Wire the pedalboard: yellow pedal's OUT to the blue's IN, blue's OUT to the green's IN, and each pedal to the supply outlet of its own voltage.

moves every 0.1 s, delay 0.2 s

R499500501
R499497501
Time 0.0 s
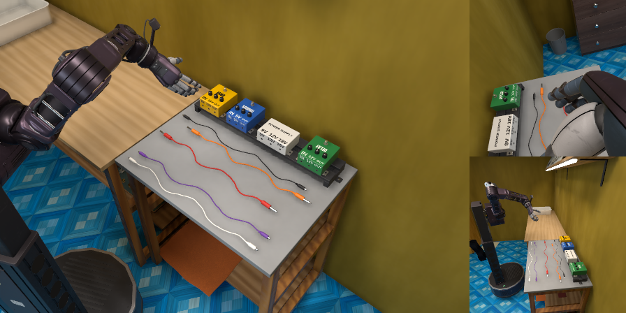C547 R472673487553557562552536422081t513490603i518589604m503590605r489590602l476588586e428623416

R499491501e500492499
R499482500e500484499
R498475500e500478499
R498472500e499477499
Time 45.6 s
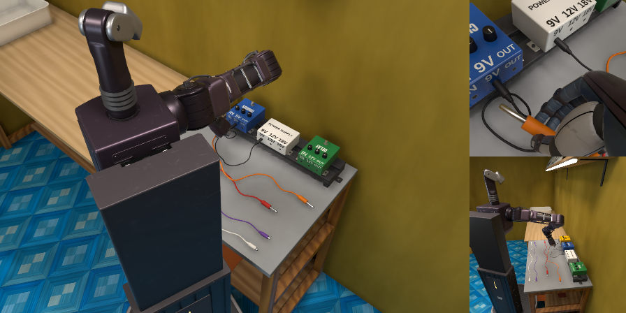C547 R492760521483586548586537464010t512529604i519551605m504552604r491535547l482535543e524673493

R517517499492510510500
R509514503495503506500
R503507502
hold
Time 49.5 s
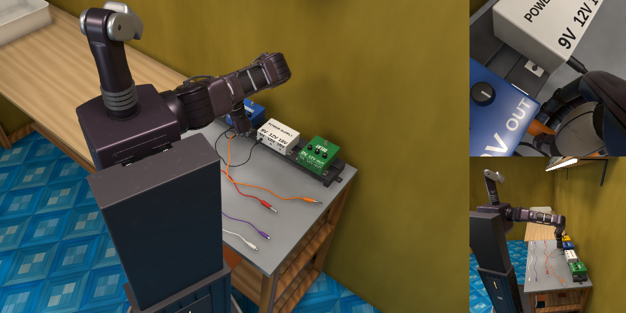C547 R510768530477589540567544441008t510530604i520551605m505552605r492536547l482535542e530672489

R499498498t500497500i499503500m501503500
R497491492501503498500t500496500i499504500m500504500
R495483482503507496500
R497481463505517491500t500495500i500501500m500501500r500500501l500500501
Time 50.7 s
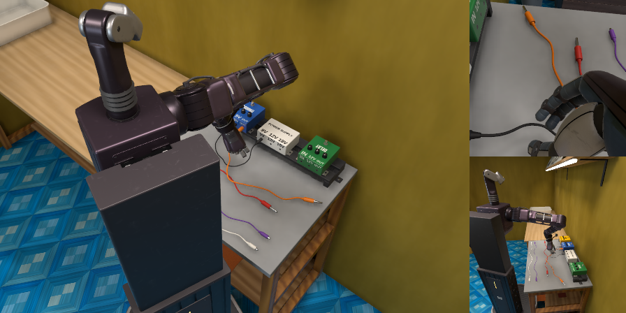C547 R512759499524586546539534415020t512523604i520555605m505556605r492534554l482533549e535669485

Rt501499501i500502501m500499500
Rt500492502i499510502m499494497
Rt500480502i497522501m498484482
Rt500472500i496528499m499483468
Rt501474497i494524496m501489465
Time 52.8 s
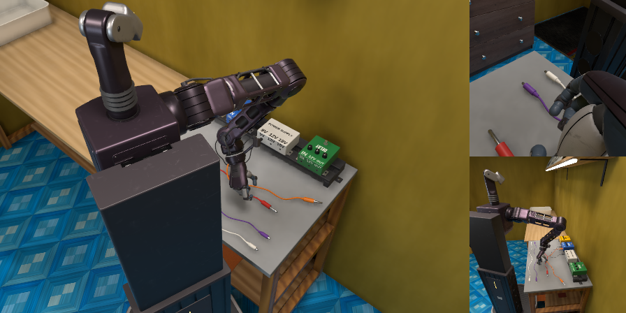C547 R521763449553585494469512406020t514516591i514560591m505536562r492534556l482533550e539671479

R508529458499520510500i500498500
R505530477501512508500t500503500
R501520492
Rt500501500i500499500
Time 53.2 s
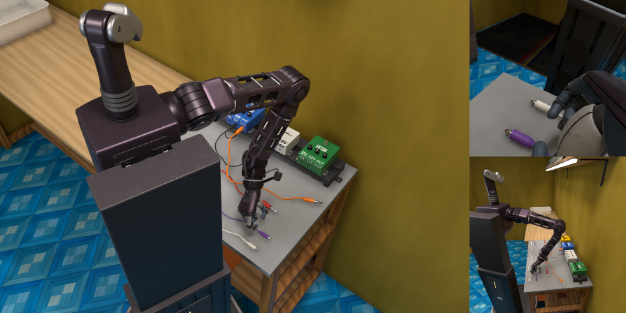C547 R524775427535590473438500421016t514518591i514557591m505536562r492534556l482533550e541676475

R499500499t501505498i501494498m500500499r500500499l500500499
Rt501502500i500500501m501500500r499500500l500500501
Rt501506498i501495498m500500499r500500499l500500499
Rt500500501i499503501m500500501r500500501l500500501
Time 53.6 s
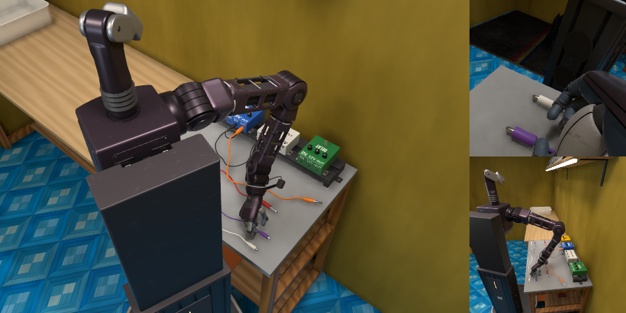C547 R525777426533591473438500422010t514522590i515554591m505536562r492534555l482533550e540678475

hold
R498499500
hold
R498500500t500499500
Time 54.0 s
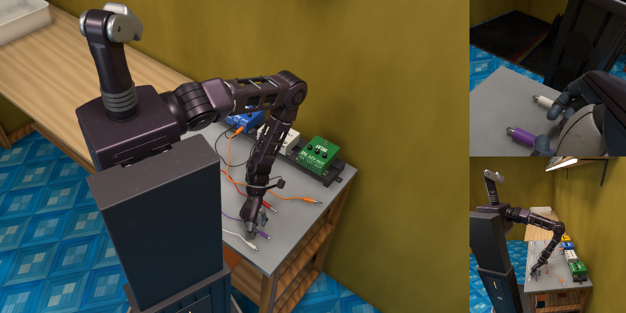C547 R525777426533591473438500422011t514523591i514556592m505536563r492534556l482533550e540678475

hold
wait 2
R503504498
R506510496
R506512495
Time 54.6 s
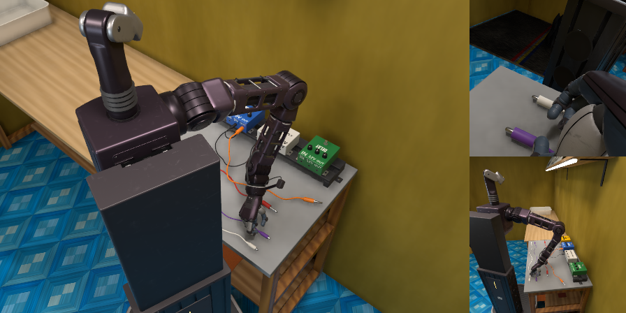C547 R525778426533591473437500422012t514522591i514557592m505536563r492534556l482533550e540678475

R504512497
R502511499501501500500
R499510499
R499506499500500500500
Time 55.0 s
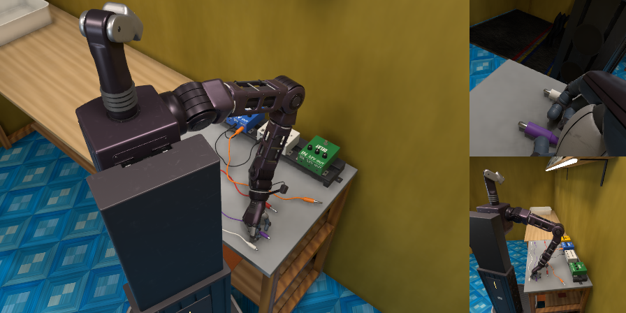C547 R527782425533591473437500422012t514522591i514557592m505536563r492534556l482533550e539682475

hold
hold
Rt500505500i501495500
R500500500
R501500500
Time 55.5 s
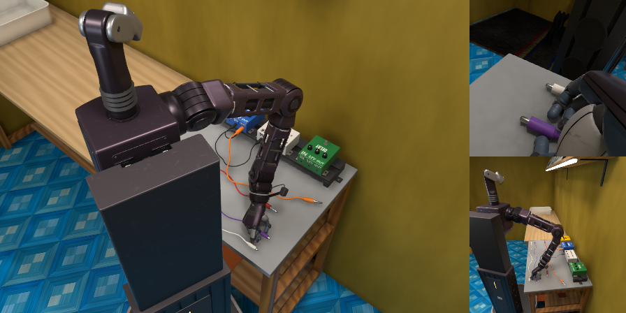C547 R527785425533591473437500422012t514522590i514557591m505536563r492534556l482533550e538684474

R501500500i500495500
Ri500495500
Rt500501500i500495500
Rt500498500i500499500
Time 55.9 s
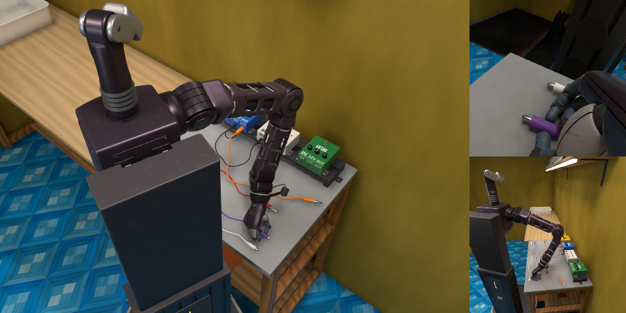C547 R528785425533591473437500422004t515527590i515551592m505536563r492534556l482533550e538684474

Rt500501499i500498498m500500499r500500499l500500499
Rt501505498i501495497m500500497r500500497l501500498
Rt501508497i502492496
Rt501506497i501494497m500500497l501500498
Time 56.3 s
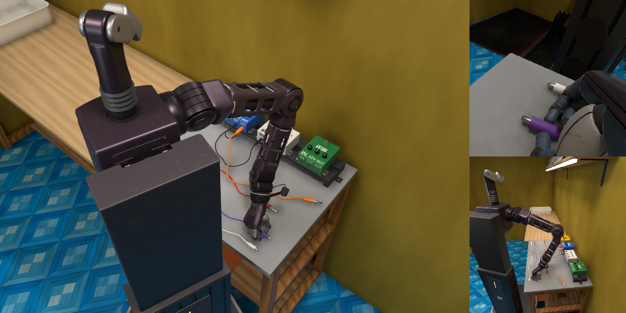C547 R528785425533591473437500422004t515526590i515549591m505536562r492534556l482533550e538684474

Rt500504499i500496499m500500497r500500498l501500498
Rt500503499i500497499r500500498
Rm500500497r500500498l500500498
Rr500500498l500500498
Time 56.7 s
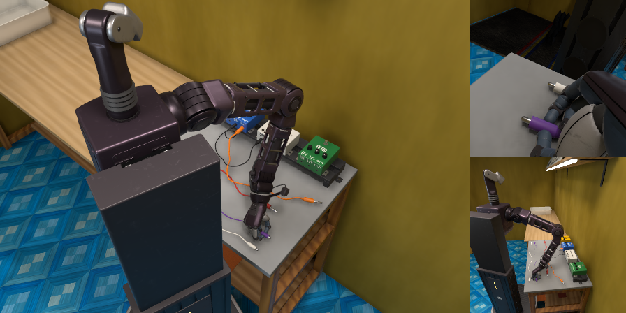C547 R528785425533591473437500422002t515528590i515547591m505536558r492534553l483533548e538684474

Rm500500498r500500498
hold
R499495500
R499487500m500501499r500501499l500501499
R499475505501496497500
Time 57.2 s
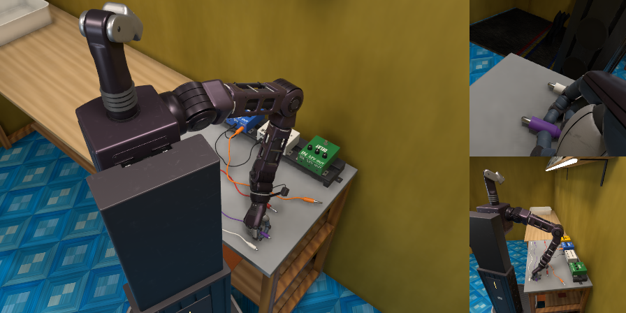C547 R528785425533591473437500422002t515527590i516548591m505536555r492534550l482533545e538683474

R500463514502491494500
R501461528505482492500t501504499r500501499l500501499
R503465544508471490500t501505498i501496498m500500499
R505474557511463490500t501506498i501495498r500501498l500501499
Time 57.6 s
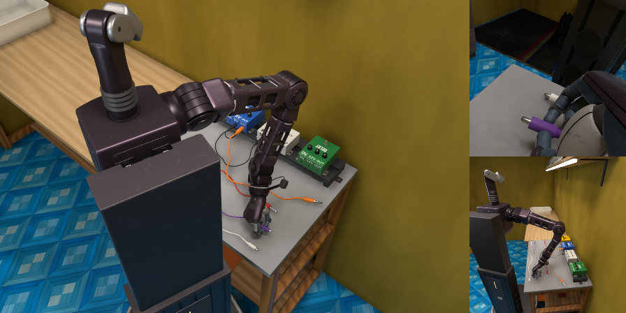C547 R528776427537590477442503419003t514527590i516548591m505537555r492534549l482534545e541675475

R506483562511461493500t501507497i501494497
R507490564509459496500t501508497i501493497m500501499
R507494565508458499500t501508496i501492495r499501499l500500499
R508498565506458501500
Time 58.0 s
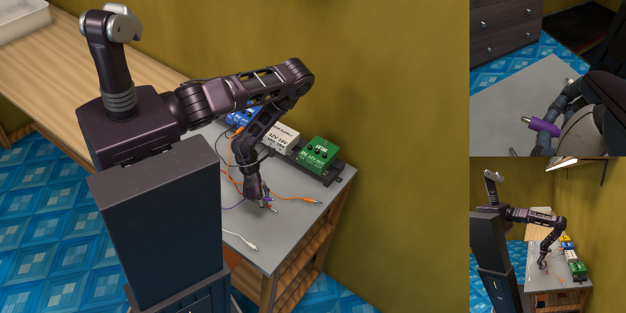C547 R531764452550586514491521403002t515528590i516548591m505537554r492535548l482535543e543667475

R509502566503457502500t501509496i501491495
R510507565500458503500i502491496
R511512559497462503500
R510516548495471502500
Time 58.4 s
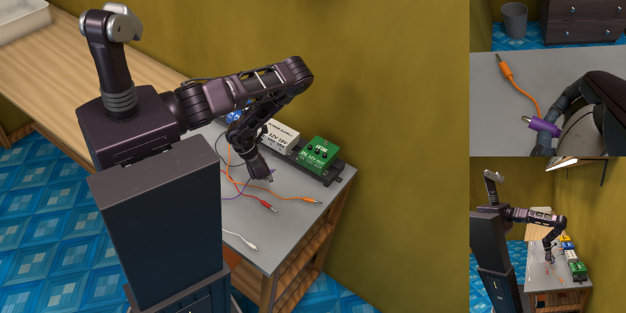C547 R534764479531585544545528415002t515528590i515547591m505538553r491536547l482535543e543666475

R508518532496482500500
R505514517497491500500
R502507506
Rt501508497
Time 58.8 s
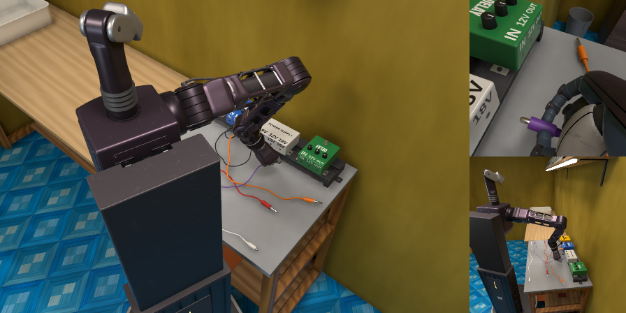C547 R538770496513588546570525433002t515528590i518547592m505538553r491536547l482535543e541669478

Rt501505498i499495497
Rt501504499
Rr500500501l500500501
Ri500496498m500499501
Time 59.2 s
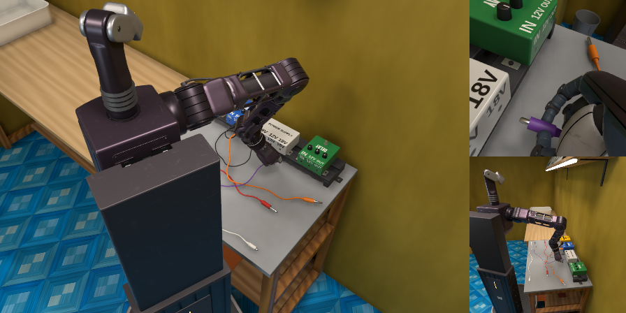C547 R538771497512588546571524434002t515528590i517547592m505538553r491536547l482535543e540670478

R500500500t501505498
hold
R500500499
hold
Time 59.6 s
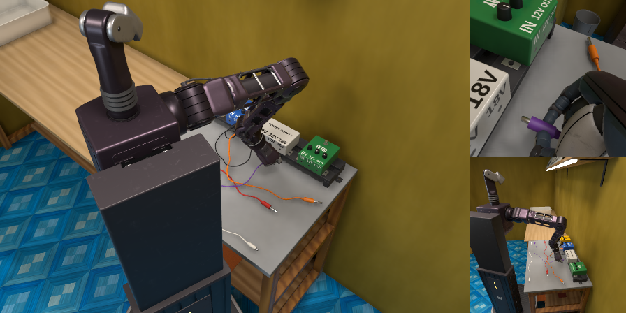C547 R538771497512588546571524434002t515528591i515547592m505537554r491536548l481535543e540670478

hold
hold
R504498506500498500500
R508497512499497500500
R508498512
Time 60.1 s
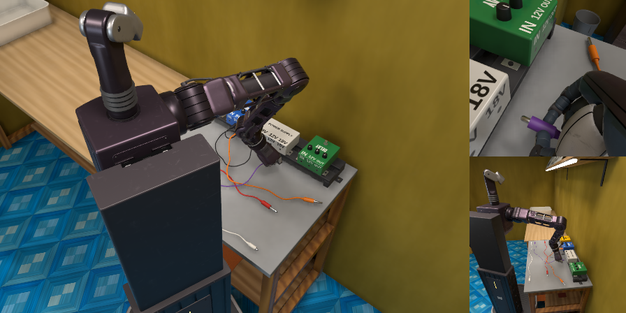C547 R538771497512588546571524434002t515528591i515547592m505537554r491536548l481535543e540670478

R505499507
R503499504
R502499503
hold
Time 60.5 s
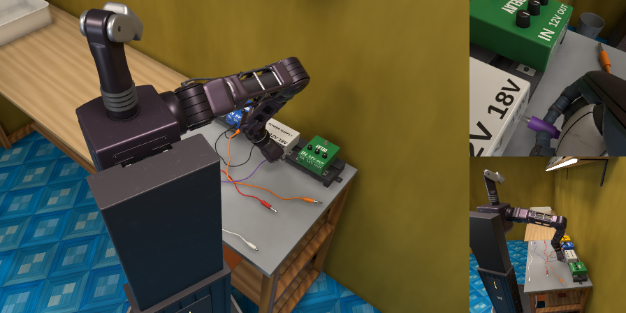C547 R542771501511589545573524436002t515528591i515547592m505537554r491536548l481535543e541669477

hold
R499500501t501506497i501495497l501500500
Rt501507497i501494497
Ri501493496m500501499r500500499
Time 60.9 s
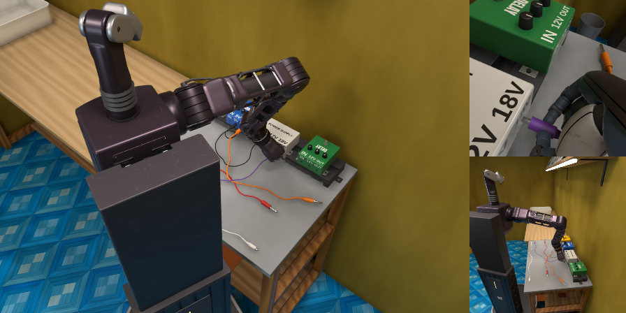C547 R542771502511589545573524436002t515528590i515548592m505537554r491536548l481535543e541669477

Rt502513494i503488493m500501500r500499500
R500499501t503520488i504481486
R500499502t503523485i505479483
R501499504500501501500t504523484r500501499
R501499505i506478482m500500499
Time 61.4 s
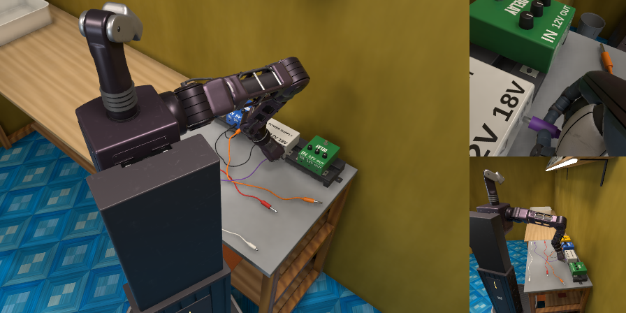C547 R542771502511589545573524436001t515529590i515547592m505538554r491535548l482535543e541669477

R502499506500501500500l500500499
R503499506
R503499507
R504499507
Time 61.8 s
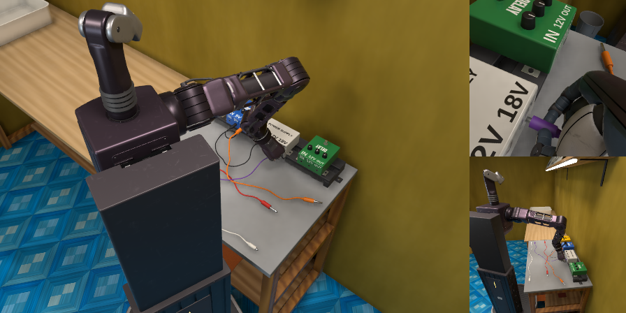C547 R542771503510589545572524435001t515530590i515548592m505538553r491536547l482535543e541669477

R504499508
R504499509
hold
R502499506
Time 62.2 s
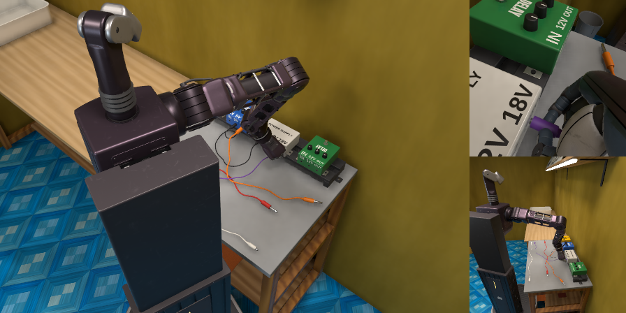C547 R543771504511589545572524435000t514530590i515548592m505538553r491536547l482535543e541669478

hold
hold
R500499501
R498499498
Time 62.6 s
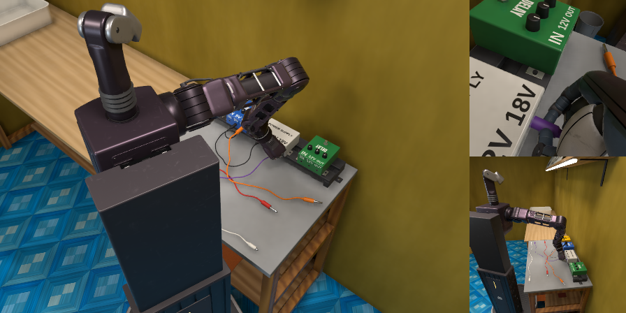C547 R543771504511589545572524435000t514530590i515548592m505538553r491536547l482535543e541669478

R498499497
R498499498
hold
hold
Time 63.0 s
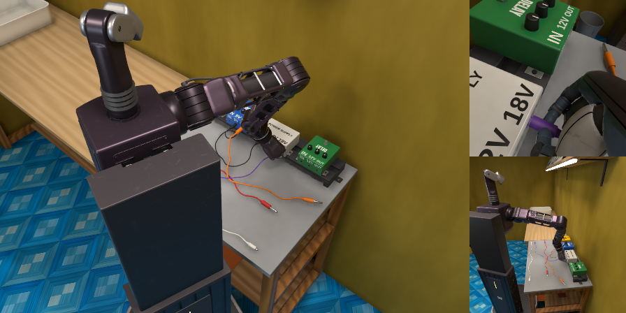C547 R543771503511589545572524435000t516530590i515548592m505538553r491536547l482535543e541668477

Rt501512494i503487492
R499498500t499500500i500499500
Rt500498500i500502500
R498498500t500496500i499504500
R493492497501499501500t500493499i499507498m500499502r500500501l500500501
R485485494503496503500i499507499m500500505r500500503l500498504
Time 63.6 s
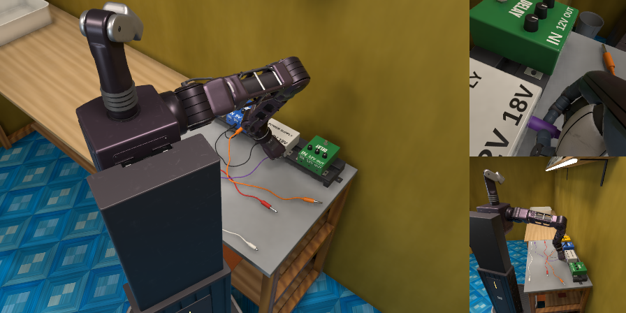C547 R543770503511589545572524435004t515528591i515550593m505538553r491536547l482535543e541668477

R468481494505490506500t499497500i499505499m500500505r500499504l500499503
R452483496506484508500t499500501i500501500m500500505r500498506l501499505
R440487499505479509500i500499500m500499504
R436491502504476507500t500501500i500498500m500499504r500500503l501499503
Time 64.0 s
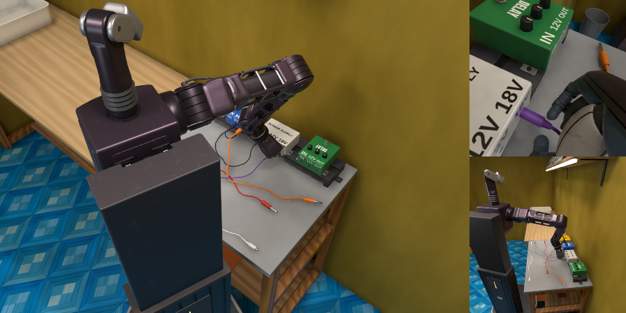C547 R537766502504587548575529440013t515522590i514557592m505538557r491536550l481533545e543665475

R433495504503474505500r500500502l500500501e486513517
R432497505502474504500m500500502l500500501
R432498506501474502500l500500501
R433499505500475500500
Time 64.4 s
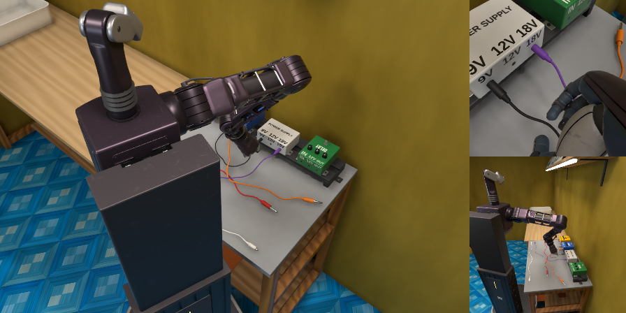C547 R508761502477583550587541472010t514523591i514555592m505537561r492534554l482533549e538669480

R434500505500474498500
R433501505500474497500
R433503506501474496500e452517530
R433504506502474495500e440510533
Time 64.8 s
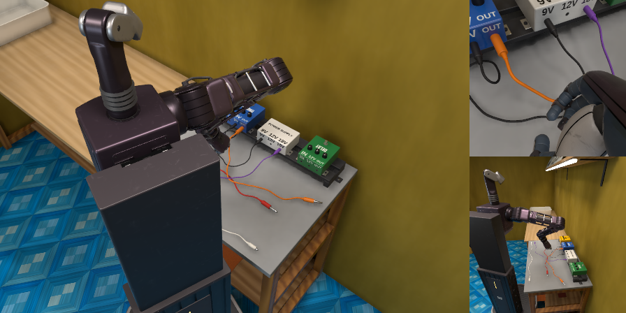C547 R480761504461584539591540505010t515524590i514555592m505537562r492534555l482533550e525679491

R433505507503474493500e428500535
R434506507504475491500e423498528
R435508507506475490500e421498519
R434511506508475489500e416498510
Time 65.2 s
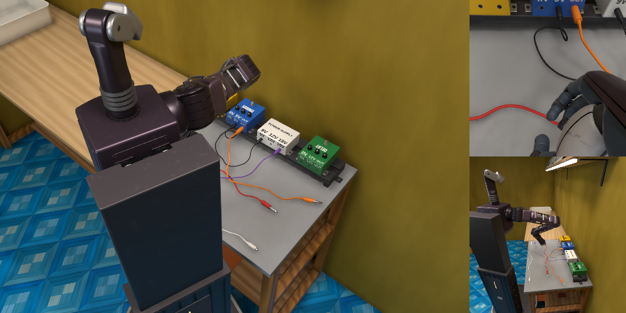C547 R453763507456586526586532539010t515524590i514555592m505537562r492534555l482533550e497680504

R438516505510476488500e414501499
R443520505512478488500e423508489
R460524502510484491500
R477526500508491494500
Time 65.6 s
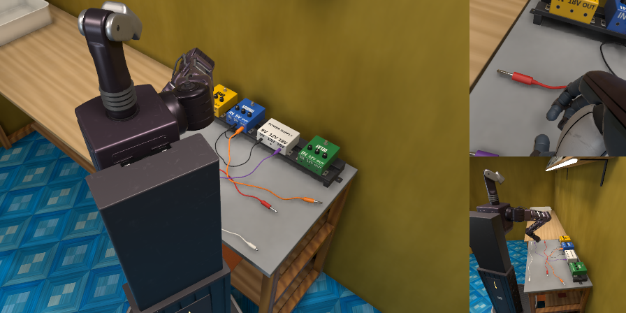C547 R430768509462590522573515566010t515524590i514555592m505537562r492534555l482533550e471680506

R492518499
R499507499502499499500
hold
R500500498
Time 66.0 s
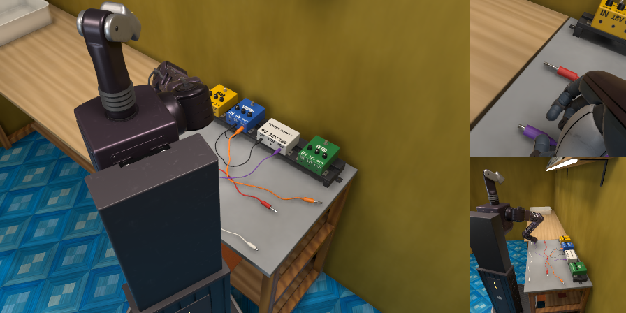C547 R419777511467590527563500578010t515524590i514555592m505537562r492534555l482533550e456688499

hold
R499503500
R499507503
R498511505
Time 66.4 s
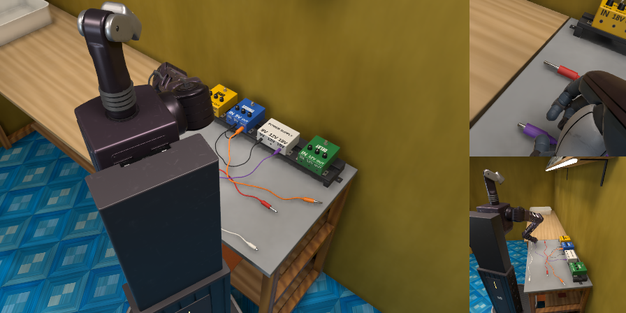C547 R419778511467590527563500578010t515524590i514555592m505537562r492534555l482533550e456688499

R498512504
R499512501
R499511500500501500500
R500509499
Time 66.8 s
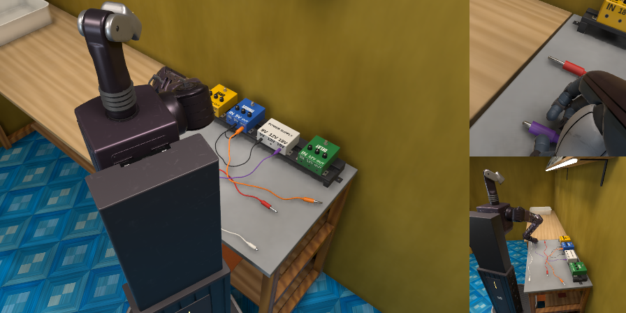C547 R419782513467590527563500578010t515524590i514555592m505537562r492534555l482533550e455691498

hold
Rt500501500
hold
hold
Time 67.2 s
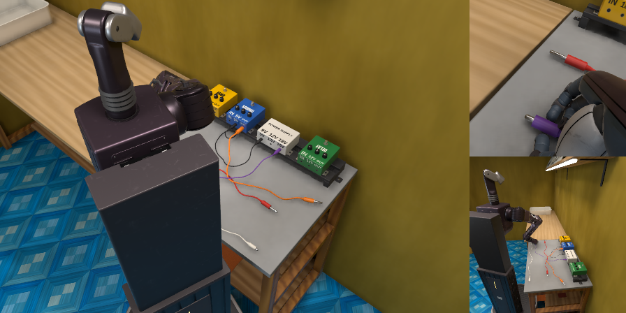C547 R419785513467590527563500577010t515524590i515555591m505537562r492534555l482533550e455693496

hold
hold
Rt499500501
Rt500504500i501495500
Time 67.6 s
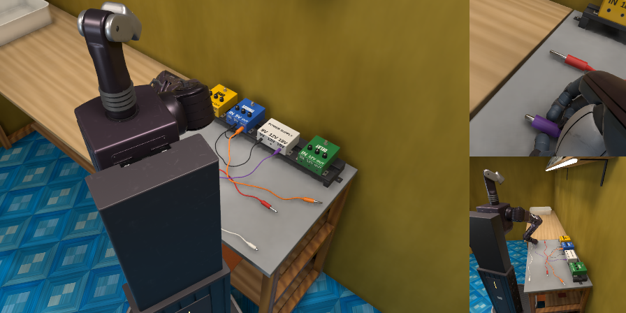C547 R419785513467590527563500577009t515524590i515555591m505537562r492534555l482533550e455693496

hold
R501501499
Ri500495500
R502501500t499502500
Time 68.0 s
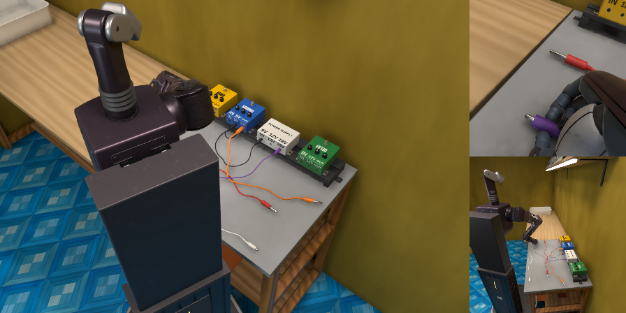C547 R419785512467590527563500577004t515527590i515551591m505537562r492534555l482533550e455693496

Rt499499500i500499500
Rt500503498i501497498m500500498r500500499l500500499
Rt500507496i501494496m500500497r500500498l501500498
hold
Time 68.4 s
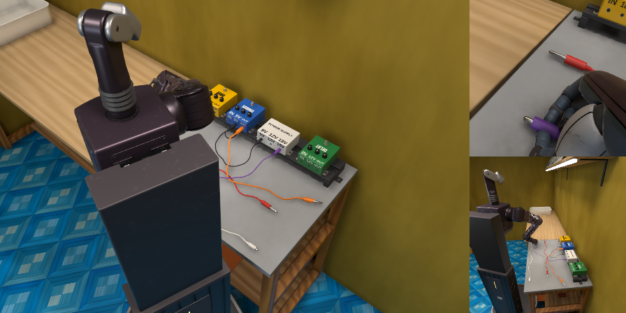C547 R419785513467590527563500577003t515527590i516549591m505537562r492534555l482533550e455693496

Rt500509497i501492497m500500497r500500498l501500498
Rm500500497r500500498l501500498
Rr500500498
Rm500500497r500500498l500500498
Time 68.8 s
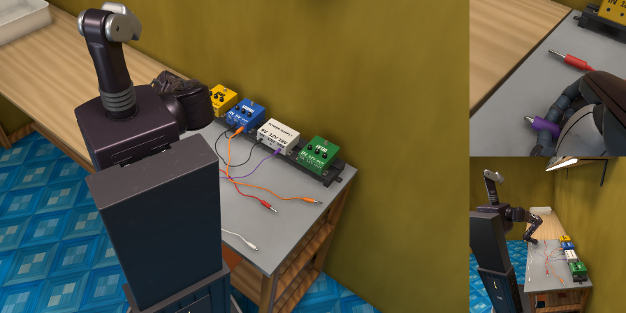C547 R419785513467590527563500577001t515529589i515548591m505537558r492534552l483533547e455693496

Rr500500498l500500498
hold
Rm500500498r500500498l500501498
hold
R499499499
R500493499m500501499r500501498l500501499
R501484500500501501500
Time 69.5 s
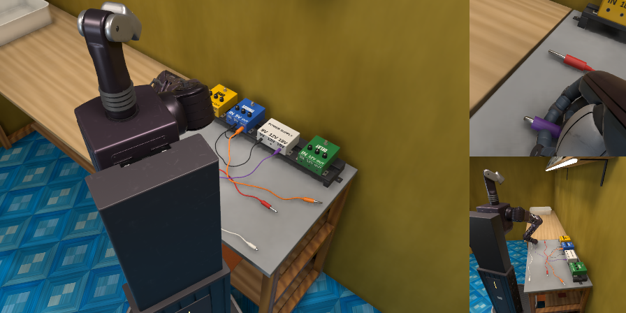C547 R419785513467590527563500577001t515529590i515548591m506537554r492534549l482534544e455693496

R505472503500505503500t501505498i501494497m500501499
R511464507499511505500t501502499i501497498r500501499
R521463516498522508500t501503499i501496498e521469518
R531468522498531511500t501505498i501495497e523470516
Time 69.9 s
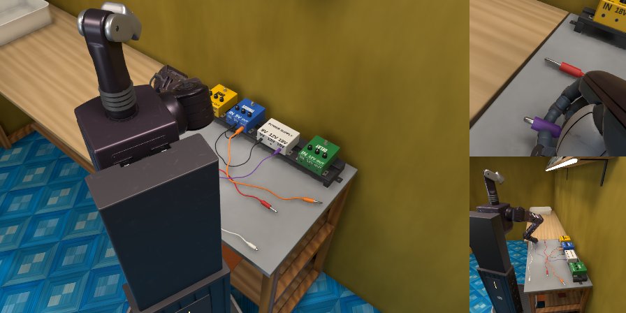C547 R421777514466590528567502574002t515529590i515548592m506538553r492535547l482535543e459686501

R536477526498536511500t501506497i501494497e529479512
R538484527498538511500t501507497e533486509
R539490529498538510500t501508497i501493496
R538493529499538509500t501508496i502492495
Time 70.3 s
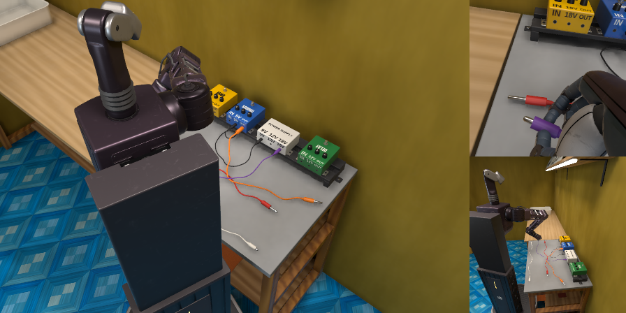C547 R433765523468586540590515540002t515528590i516548591m506538553r492536547l482535543e471677507

R539497529499538508500
R539499529499537508500t501509496i502491495
R540502530498537508500
R540505531498536508500
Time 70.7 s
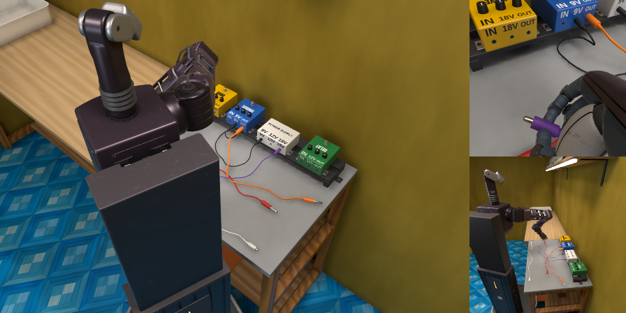C547 R450763536482583552595528489002t515529589i517548591m506538553r492536547l482535543e482676507

R538510530498531507500
R534513527498526506500
R524515520498517504500
R515515513498508502500
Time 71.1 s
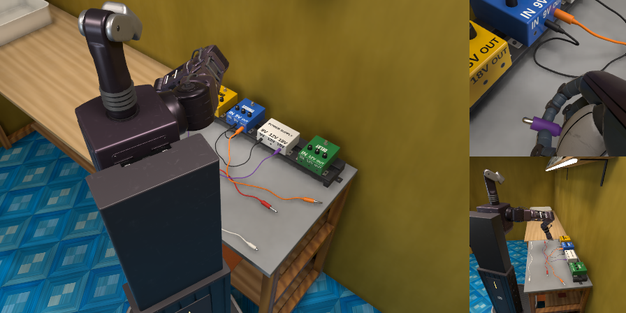C547 R464765547497584554578536449002t515529590i518548591m506538553r492536547l482535543e487678506

R507510505499502501500
R502503501
Rt502506498i499494497l500501500
Rt502503499i498496498
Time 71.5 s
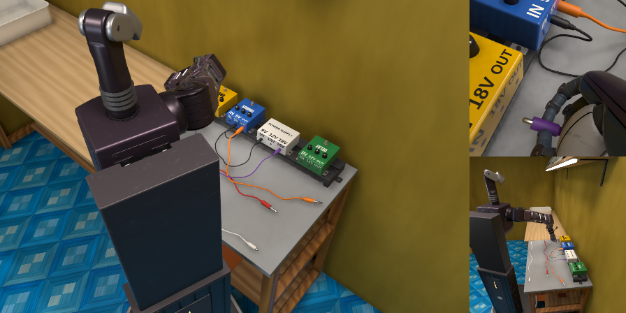C547 R472771553502586552568537436002t515529590i518548591m506538553r492536547l482535543e484684505

Rm500500501
Rr499500501l500500501
Ri501496499
hold
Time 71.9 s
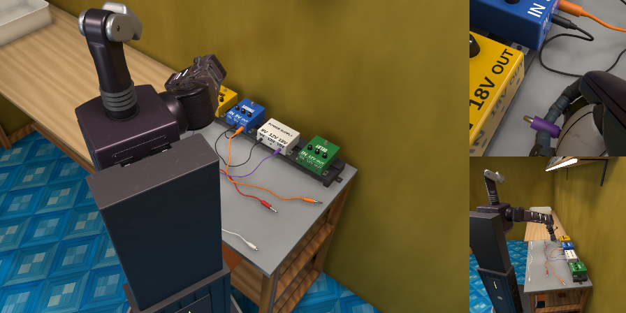C547 R472771554501585552568537437003t516528590i515548591m506538553r492536547l482535543e485684504

R502499502500499500500
R507499508501496499500
R509499510501495499500
R507499507
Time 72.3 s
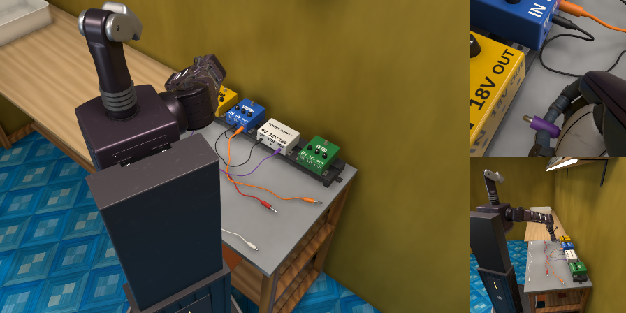C547 R473771555501585552569537438003t516528590i516548592m506538554r491536548l481535544e484684504

R504499504
R503499503
hold
hold
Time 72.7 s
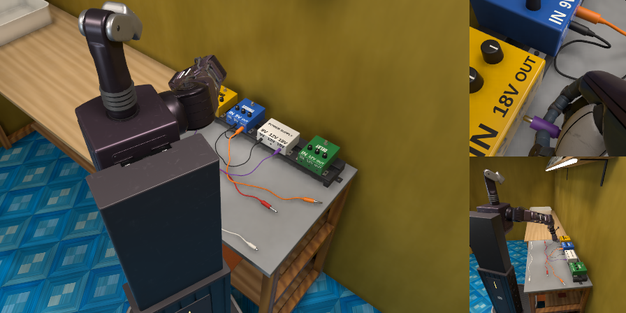C547 R475771558500585553571537440003t516528590i516548592m506538554r491536548l481535544e484685504

Rt501505498i501494496
Rt501506498r500500499
Rt501507498i501493496l500500499
Rt501508497i501492496m500500499
